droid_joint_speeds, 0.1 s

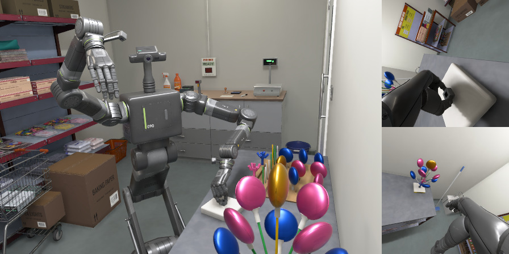R joints 126 40 -74 62 -98 103 -160, 520 -322 1408, -1 0 -100, 100 0 -1, 96, tips 15 -12 123, 21 106 124, 4 106 125, -13 107 122, -28 104 102. L joints 64 50 -90 106 56 -34 -19, 465 130 853, 37 8 -92, -21 98 0, 8, tips 17 -34 123, 14 -68 126, 6 -45 63, -10 -43 56, -22 -42 51. Torso joints 345. Base. Camera 1467 -534 1547, -85 44 -28, 47 88 -6

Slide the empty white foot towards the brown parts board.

[0.00, -0.01, 0.00, -0.02, 0.00, -0.01, -0.01, 0.00, 0.000, 0.000, 0.000, 0.000, 0.000, 0.000, 0.000, 0.000, 0.000, 0.000, 0.000, 0.000, 0.000, 0.000, 0.000, 0.00, 0.00, 0.00, 0.00, 0.00, 0.00, 0.00, 1.00, 0.000, 0.000, 0.000, 0.000, 0.000, 0.000, 0.000, 0.000, 0.000, 0.000, 0.000, 0.000, 0.000, 0.000, 0.000, 0.000, 0.000, 0.000, 0.00]
